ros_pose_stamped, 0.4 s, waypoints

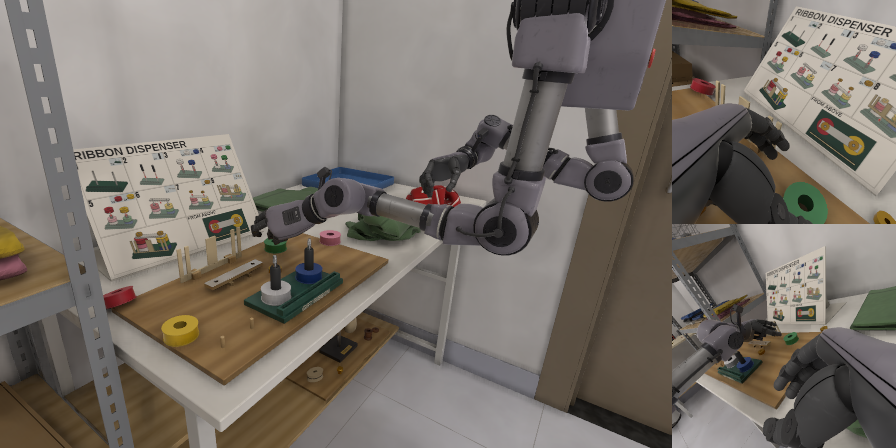R 271 -42 175, -30 81 -50, 94 34 0, 29, tips 15 25 125, 22 69 126, 5 69 125, -13 70 122, -33 70 109. L 550 276 86, 62 -43 -66, -57 -82 0, 74, tips 15 -2 124, 25 -91 125, 5 -92 126, -11 -40 66, -27 -38 59. Base. Camera -67 932 437, 52 -77 -35, -82 -57 3
right_pose: {position: {x: 0.2706, y: -0.0420, z: 0.1746}, orientation: {x: -0.496, y: -0.709, z: -0.288, w: 0.410}}
right_gripper: {position: 0.0294}
right_thumb: {thumb_x: 0.0149, thumb_y: 0.0248, thumb_z: 0.1247}
right_index: {index_x: 0.0224, index_y: 0.0691, index_z: 0.1255}
right_middle: {middle_x: 0.0050, middle_y: 0.0692, middle_z: 0.1251}
right_ring: {ring_x: -0.0128, ring_y: 0.0700, ring_z: 0.1218}
right_little: {little_x: -0.0329, little_y: 0.0702, little_z: 0.1093}
left_pose: {position: {x: 0.5501, y: 0.2757, z: 0.0861}, orientation: {x: 0.868, y: -0.273, z: 0.395, w: 0.124}}
left_gripper: {position: 0.0742}
left_thumb: {thumb_x: 0.0146, thumb_y: -0.0022, thumb_z: 0.1244}
left_index: {index_x: 0.0245, index_y: -0.0912, index_z: 0.1254}
left_middle: {middle_x: 0.0050, middle_y: -0.0916, middle_z: 0.1255}
left_ring: {ring_x: -0.0113, ring_y: -0.0399, ring_z: 0.0661}
left_little: {little_x: -0.0271, little_y: -0.0380, little_z: 0.0593}
base: {forward: 0.0000, left: 0.0000, turn_left: 0.000}

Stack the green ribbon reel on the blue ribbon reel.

right_pose: {position: {x: 0.2705, y: -0.0421, z: 0.1745}, orientation: {x: -0.496, y: -0.709, z: -0.288, w: 0.410}}
right_gripper: {position: 0.0289}
right_thumb: {thumb_x: 0.0148, thumb_y: 0.0247, thumb_z: 0.1251}
right_index: {index_x: 0.0222, index_y: 0.0693, index_z: 0.1255}
right_middle: {middle_x: 0.0050, middle_y: 0.0684, middle_z: 0.1248}
right_ring: {ring_x: -0.0132, ring_y: 0.0701, ring_z: 0.1218}
right_little: {little_x: -0.0331, little_y: 0.0707, little_z: 0.1092}
left_pose: {position: {x: 0.5737, y: 0.2594, z: 0.0464}, orientation: {x: 0.869, y: -0.272, z: 0.395, w: 0.124}}
left_gripper: {position: 0.0740}
left_thumb: {thumb_x: 0.0147, thumb_y: -0.0021, thumb_z: 0.1244}
left_index: {index_x: 0.0241, index_y: -0.0908, index_z: 0.1253}
left_middle: {middle_x: 0.0050, middle_y: -0.0919, middle_z: 0.1256}
left_ring: {ring_x: -0.0113, ring_y: -0.0399, ring_z: 0.0662}
left_little: {little_x: -0.0272, little_y: -0.0380, little_z: 0.0594}
base: {forward: 0.0000, left: -0.0001, turn_left: 0.000}
